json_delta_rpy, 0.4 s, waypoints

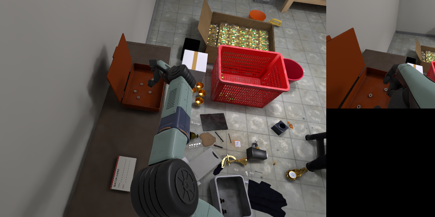R 644 370 137, 1 57 -82, 100 -1 0, 30, tips 16 16 107, 16 79 107, 6 43 74, -10 40 66, -21 39 60. Camera 121 285 807, 49 1 -87, 13 -99 6

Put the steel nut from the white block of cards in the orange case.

{"done": true}
